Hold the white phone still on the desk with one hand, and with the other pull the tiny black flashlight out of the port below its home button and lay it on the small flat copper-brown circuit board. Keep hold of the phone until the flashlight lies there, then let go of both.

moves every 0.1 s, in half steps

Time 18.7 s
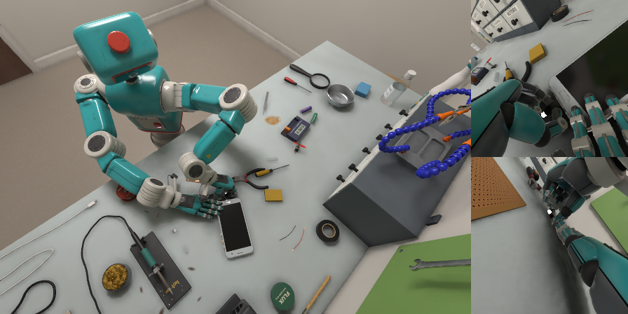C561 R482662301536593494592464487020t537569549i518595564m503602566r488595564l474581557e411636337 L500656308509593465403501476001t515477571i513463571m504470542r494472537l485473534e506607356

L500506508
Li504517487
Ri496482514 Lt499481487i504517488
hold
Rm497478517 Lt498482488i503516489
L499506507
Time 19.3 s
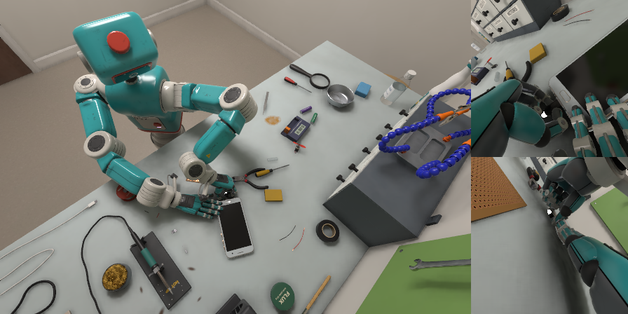C561 R482662301536593494592464487020t537569549i518595564m503602567r488595564l474581557e411636337 L500656308509593465403501476001t515478571i512463571m504470542r494472537l485473534e506607356

hold
Rm497478516
Ri496482513m497479516 L500506508i503515490
Lt498483489
Rm497478516
hold
Rm496478516
hold
Rr501485512
R494522503
hold
hold
Ri495483513 Lt497483488
Rr501486512
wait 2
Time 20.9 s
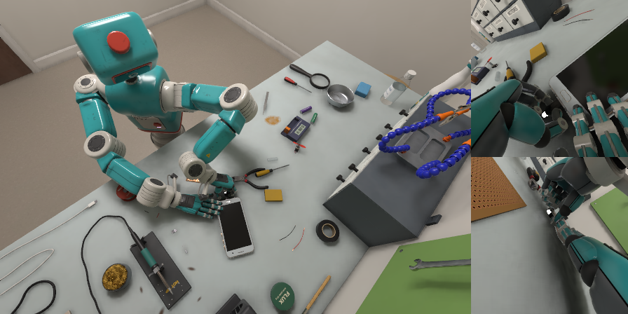C561 R482661301536593494592464488019t537569549i518594564m503601567r488595565l474581557e411636337 L500656308509593465403501476002t514478571i512463571m504470542r494472537l485473534e506607356

Rm496479515
hold
Rr501486511
Rr501487511
hold
Lt496483489i503514491
Ri495484513
hold
L500506506
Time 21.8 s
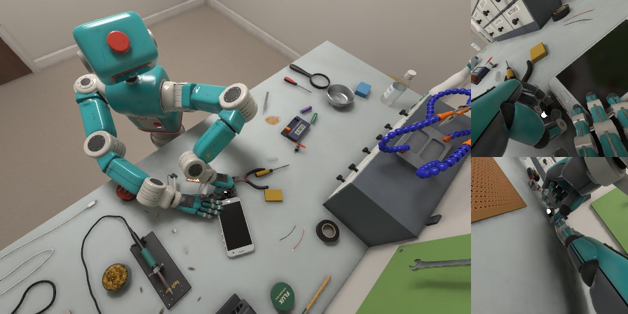C561 R482661302536593494592464488020t537569549i518595564m503601567r489595565l474581557e411636337 L500656308509593465403501476001t513478571i512463572m504470542r494472537l485473534e506607357

Rm495479516 Lt497484489
Rr501487511
Ri495484512
hold
hold
L500506508
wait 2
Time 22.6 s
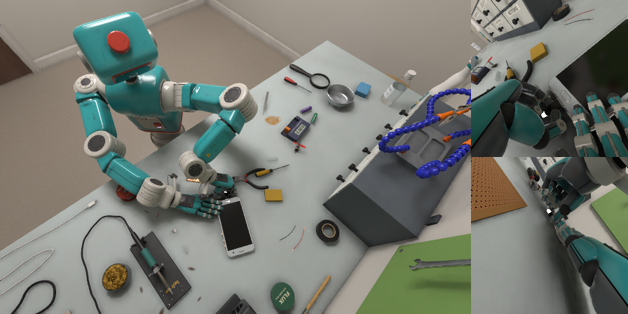C561 R482662302536593494592464488020t537569549i518594564m503602567r489595565l474581557e411636337 L500656308509593465403501476002t513478571i512463572m504470542r494472537l485473534e506607357

Rr501487510
hold
Rm495479515r501488510
Rr501487511
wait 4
Rm495479516r500487511
hold
Rm495478516
hold
hold
hold
Ri494485512
hold
hold
hold
Rr501488511
Rm495477516
hold
Ri495485513
hold
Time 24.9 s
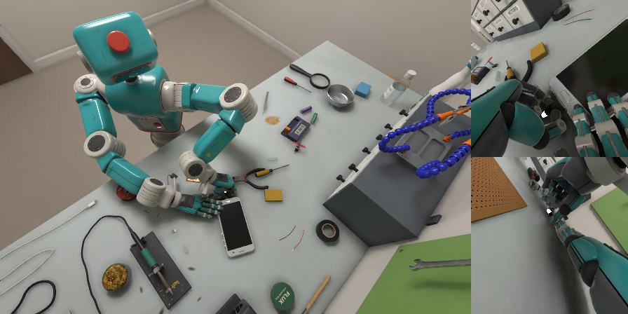C561 R482662302536593494593464488020t537569549i518595564m503602567r488596565l474581557e411636337 L500656308509593465403501476002t513478571i512463572m504470542r494472537l485473534e506607357

hold
Rr501488510
Ri495485512r501489510
hold
Rr501488510
Ri495486512
Ri495486511r501489510
Rr501489510
hold
Ri495485512
hold
hold
hold
hold
hold
Rm495478516
Rr500488510
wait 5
Rr501489510
hold
hold
hold
L500506508
hold
hold
Rm494479516 Lt501484491i503514490
hold
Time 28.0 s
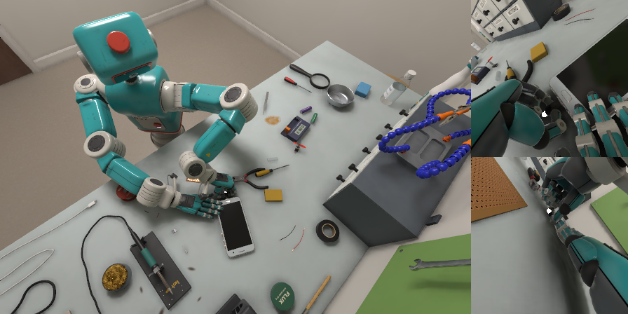C561 R482662302536593494593464488020t537569549i518595564m503602567r488596564l474581557e411636337 L500656309509593466403501476002t513478571i512463571m504470542r494472537l485473534e506607357

Ri496485512
hold
Rm495478516
Lt500482489i503515489
Lt501481488i504516488
Ri496484512 Lt501480488
L499504507
hold
Rm495477516 L500506508
Lt500481488i504516488
hold
Ri495484513
Lt499482488i504515489
hold
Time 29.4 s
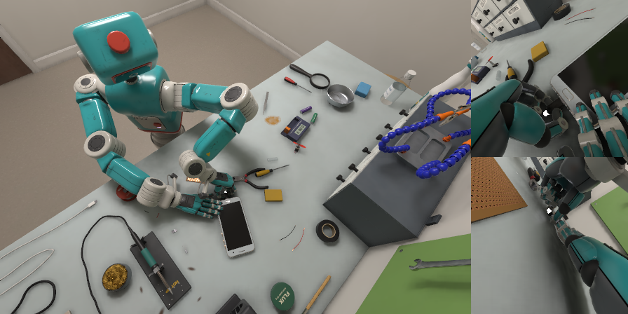C561 R482662302536593494593464488020t537569549i518595564m503602567r488596564l474581557e411636337 L500656309509593466403501476001t515478571i512464571m504470542r494472537l485473534e507607357

hold
Rm495478516 L499504507
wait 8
Rm495479516
Lt497482488i503515490
hold
hold
hold
L500506508
Lt498483489i503514490
Rm495478516
Lt500484491
hold
hold
Rm496477516
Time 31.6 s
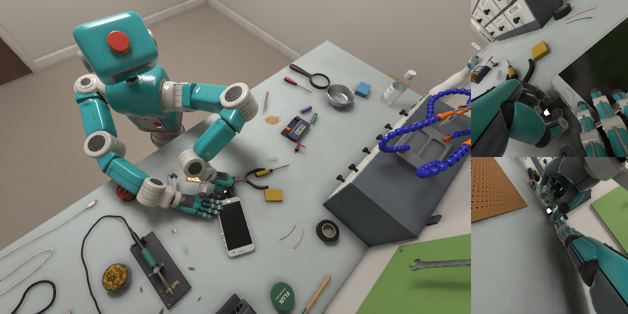C561 R482662302536593494593464488020t537569549i518595564m503602567r488596564l474581557e411636337 L500656310509593465403501476002t515478571i513464571m504470542r494472537l485473534e507607357

Lt499482489i503515490
Lt499481488i503515489
Lt500480487i504516488
Lt499480487
hold
Rm495478516
hold
L500504508
hold
hold
Lt498481488i503515489
Rr500489510
hold
Rm495479516 Lt498482489i503515490
hold
hold
Li503514490
hold
hold
Rm495478516 Lt498483490i503514491
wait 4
Lt497483489i503513491
hold
hold
Ri495483513
hold
hold
hold
Rm495478516
Rr500489509
hold
hold
Rm495477516r500488510
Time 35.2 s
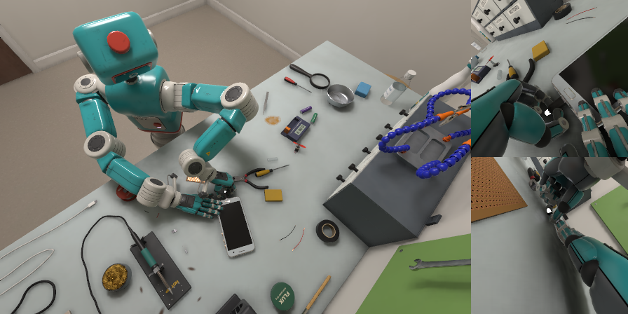C561 R482662302536593494593464488020t537569549i518595564m503602567r488595564l474581557e411636337 L499656310509593465403501476002t515478571i512464571m504470542r494472537l485473534e507607357

Rr500489510
hold
hold
hold
Rm495478516
hold
Rr501489510
hold
hold
Lt496483488i503514490
Ri495484513
hold
hold
hold
L500504508
Ri495484512 Lt497484490i502513491
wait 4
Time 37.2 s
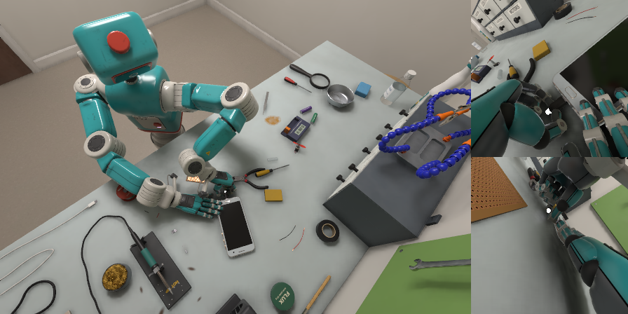C561 R482662302536593494593464488020t537569549i518595564m503602567r488596564l474581557e411636337 L499656310509593465403501476002t513478571i513464572m504470542r494472537l485473534e507607358

Rr500489509
hold
Rm496479516 L500504500t502486494i502513493
Rr502489510 Lt503488496i502511494
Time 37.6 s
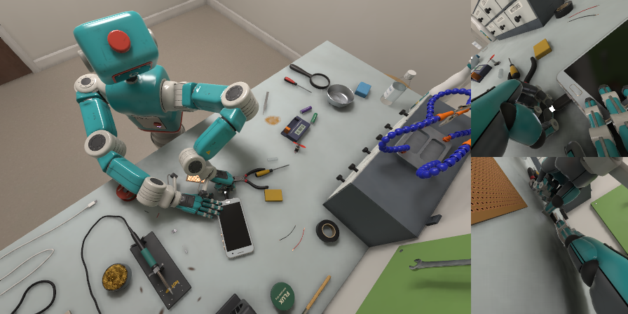C561 R482662302535593494593464488020t537569549i516594564m501602567r486595564l474581557e412636337 L499656311509593466403501476000t507472568i513468570m504470542r494472537l485473534e507607358

Rr503490510 Lt505492499i501509496
Ri497484513 Lt505494499i501507497
Ri498484513m498479516 Lt505497501i501504499
Rr504490509 L501500501
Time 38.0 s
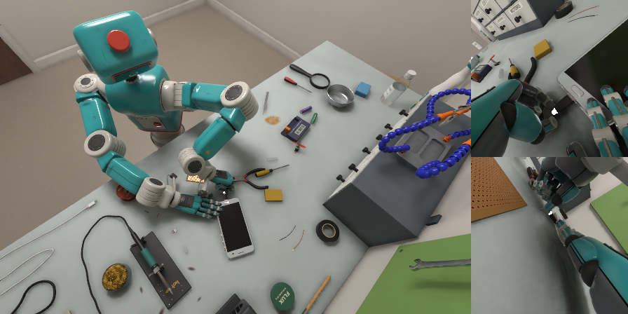C561 R481662301536593494592464487020t537569549i516595564m501602567r486596564l474581557e411636337 L499656311509593466403501476000t507469569i513470571m504470542r494472537l485473534e507607358

Ri498484513m499478516
Ri499484513r504490509 L501502499t505496500
Rm499478516 Li501505497
Rr504490509 L501500501
hold
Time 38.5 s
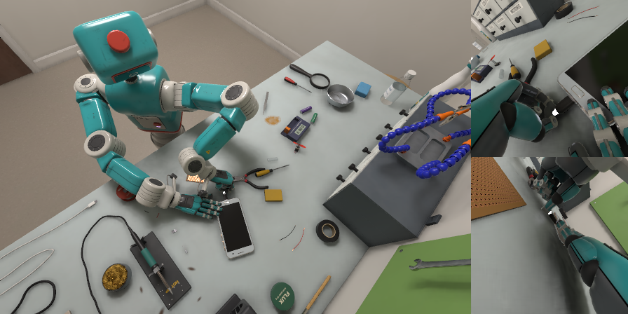C561 R481662301536593494592464487020t537569549i517595564m502601567r488595564l474581557e411636337 L499656311509593466403501476000t507469570i513470572m504470542r494472537l485473534e507607358

Ri499485512m499478516r504490509 Lt505496499
Rr504490509
L501500501t504496498i502505496
hold
Rr504490509 Lt504497498
hold
Li502504496
Lt503501500i502499499m500500501r500500501l500500501
Lt501510502i500490501m500502503r500501502l501502502
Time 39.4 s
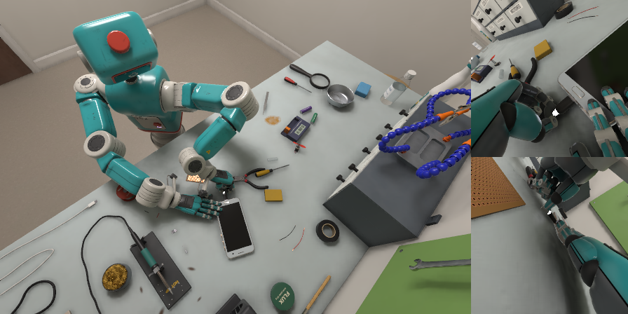C561 R481662301536593494592464487019t537569549i518594564m503601567r488595565l474581557e411636337 L499656311509593466403501476000t508469570i514469571m504471542r494472537l485473534e507607358

Lt501517503i500482502m500501506r500502506l501501505
Lt500517502i498483502m500499505r500501504l500501503
Lt502514502i498490501m500500504l500500502
Lt504511501m500500502r500500501l500500501
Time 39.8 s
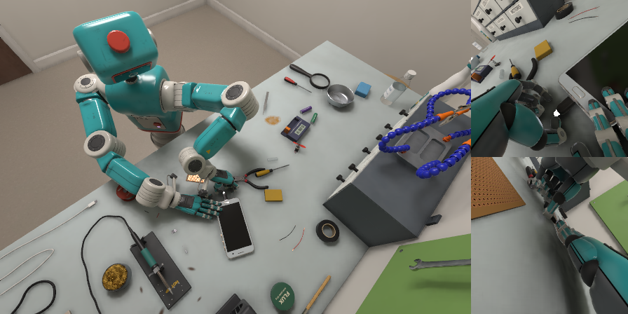C561 R481662301536593494592464487019t537569549i517594564m503601567r488595565l474581557e411636337 L499656311509593466403501476013t509485571i513453573m504471548r494473542l486474538e507607358

Ri499486511 Lt504507501i499500500r500500501
Lt502503501m500500501r500500502l500500501
L500496497500498500500t500493499i500505498m500499500r500500501
Rr503490508 L498490493499496501500t500485496i501512495m500500498r500500499l500500499
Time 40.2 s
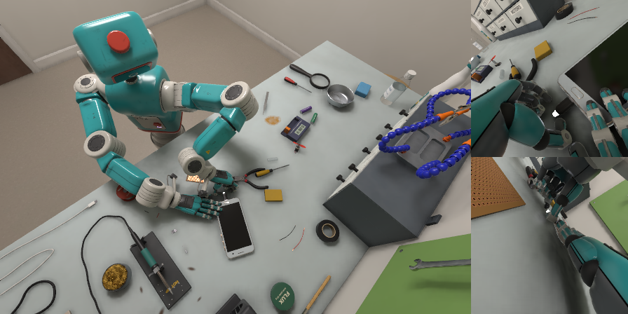C561 R481662301536593494592464487019t537569549i518594564m503601567r489595564l474581557e411636337 L499655311510593466403501475013t511486572i512455572m504471549r494473543l486474539e507607358

L497488489499494501500t501479492i502517490r500500498
L495488485500494500500t500502501i499496501m500500501r500500501l500500501
Rr503491508 L498496484500496500500
L501504487
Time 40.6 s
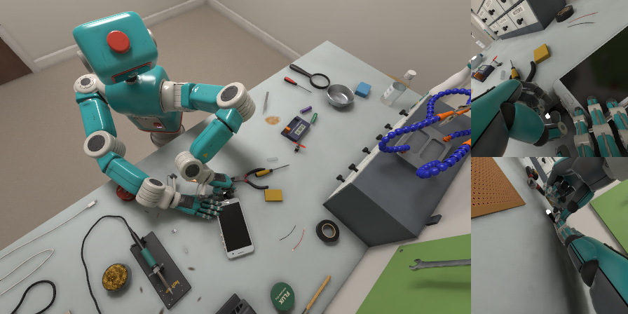C561 R481662301536593494592464487020t537569549i518594564m503602567r489595564l474581557e411636337 L499654307510593466404500472008t511481571i512456572m504471549r494473544l486474539e505605355

Rr503492508 L503508491i498495502
L501510496i499499501
Rr503491509 L501510499
Ri498486512r503490509 L501506501
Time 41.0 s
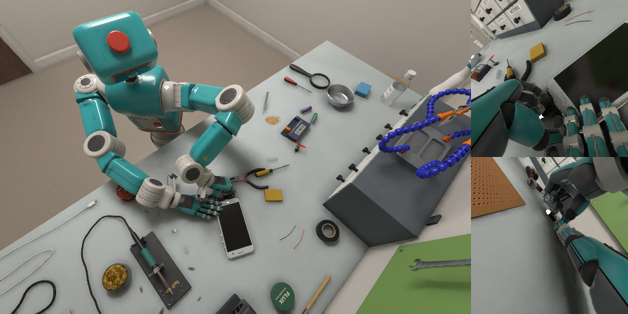C561 R481662301536593494592464487020t537569549i518594564m503602567r489596564l474581557e411636337 L499655306510593466404500472013t511485572i511454573m504471549r494473544l486474540e504606354

hold
L501502501
hold
Rm498477516
hold
Lt500494500i500505500
hold
Rr503491509
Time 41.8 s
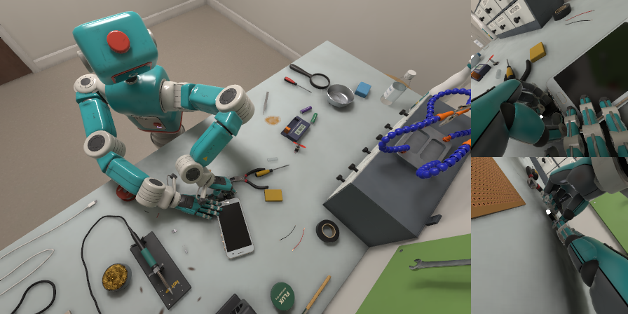C561 R481662301536593494592464487020t537569549i518595564m503601567r489595564l474581557e411636337 L499656306510593466404500472006t511480572i511458573m504471549r494473544l486474540e504606354

Li501504500
Ri498486511 Li500500501
Lt500501500i500499500
Rm498478516 Lt500496498i501507497m500500499r500500499l501500499
Lt502487493i503515491m500500498r500500498l501500498
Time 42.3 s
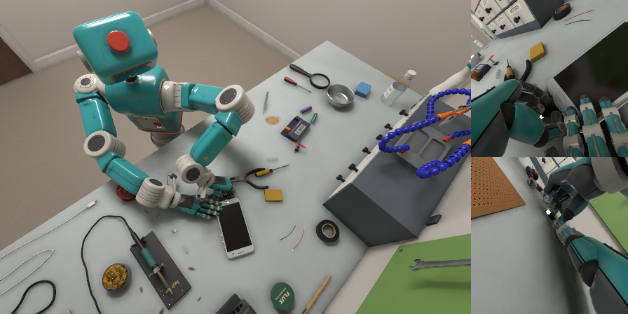C561 R481662301536593494592464487020t537569549i518594564m503601567r488596564l474581557e411636337 L499656306510593466404500472004t511479571i512459572m504471549r494473544l486474539e504606354

Lt503481488i505520485
Ri498486512 Lt502485491i504517488m500500498r500500498
Lt502483489i504517487m500500498r500500498l500500498
Lm500500498
Rm498479516 Lt502485490i504516488m500500498r500500498
Rr503491508 Lt501491494i502512493m500500498r500500498l500500498
Lt501495497i502507496m500500498
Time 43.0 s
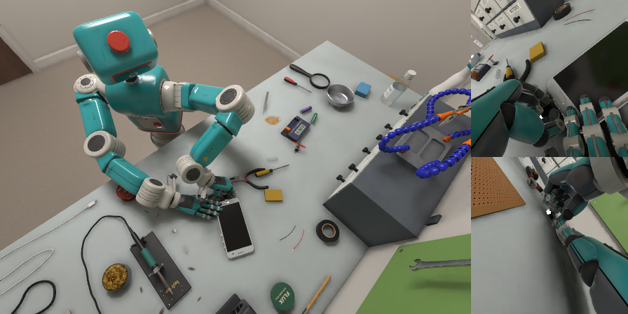C561 R481662301536593494592464487020t537569549i518595564m503602567r488596564l474581557e411636337 L499656306510593466404500472000t512476571i512461572m504471545r494473540l486474536e504606354

Lt501493496i502509495m500500498r500500498
L500502500t501490495i501512493m500500498l500499499
L500504500t501488493i500514490r500499499
Ri499486512r503491508 L499504504t502486492i500516488
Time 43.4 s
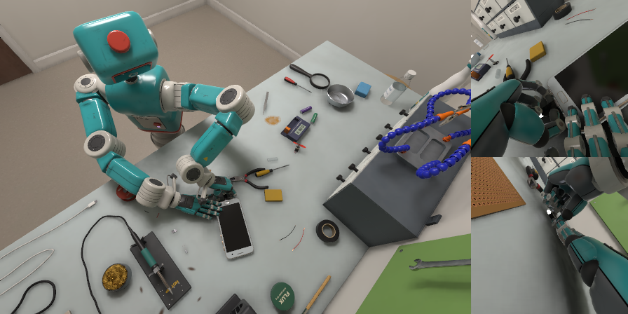C561 R481662301536593494592464486020t537569549i517595564m502602567r488596564l474581557e411636337 L499656306510593466404500471001t512476570i514461572m504471542r494473538l486473534e504606354

L497504509t503485491i502517487m500499499
L497504511t502484490i503517487r499499499
Rr503490509 L497504511i503517488
Rm498478517
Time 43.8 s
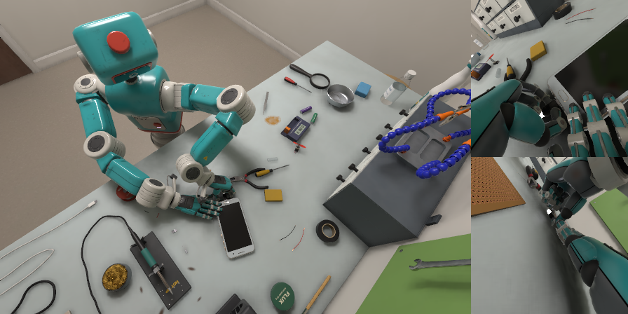C561 R481662301536593494592464487020t537569549i518595564m503602566r489596564l474581557e411636337 L498656307510593465404500472001t514477570i512462571m504470541r493472537l486473534e504606354

hold
hold
Rr502490510 L499504507
Rr502489510 L499504510
Rm497478516r502490510
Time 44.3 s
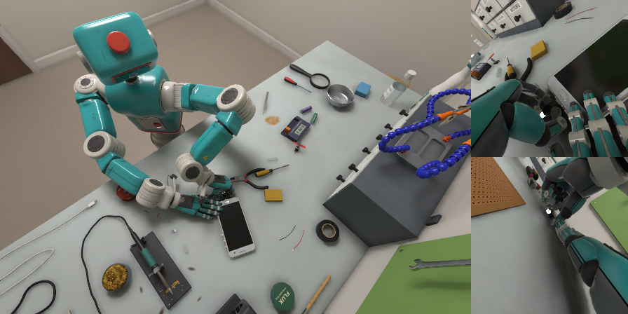C561 R481662301536593494592464487020t537569549i518595564m504602567r489596564l474581557e411636336 L498656308510593465404500472001t515477571i513462571m504470541r493472537l486473534e505606355

Ri497485512
Lt499483488i503516489
Rr501491509
Rm496478516
Rr501490509 L499502507
Ri497486511
Rr501491508 L500504508
Rr501491508
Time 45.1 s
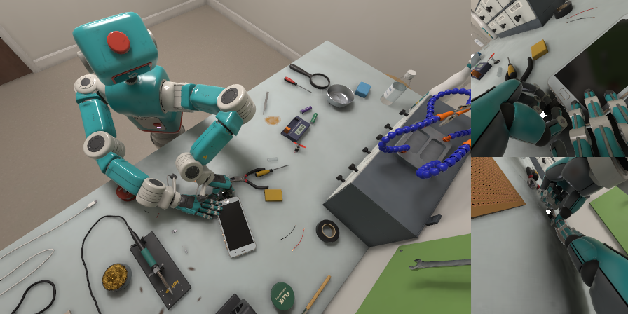C561 R481662301536593494592464487019t537569549i518594564m504601567r489596564l474581557e411636336 L498656308510593465404500472001t515477571i513462571m504470541r493472537l486473534e505606355

Ri496486511r501490508
hold
Ri496485512m496477516
Rr501489509 L499504507
hold
L500504508
Rr501490509
Rm496478516 Lt498483487
hold
Ri497486512
hold
Rr501489510
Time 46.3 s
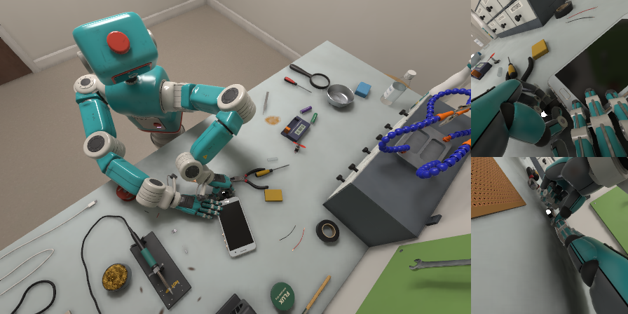C561 R481662301536593494592464487020t537569549i518595564m503601567r488595564l474581557e411636337 L498656308510593465404500472001t515477571i513462571m504470541r493472537l486473534e505606355

Ri497486512
Rm495478516
Rr501490510
Ri497487511
Rr501490509
Rr501490510 Lt497483487i503516490
Rr501489510
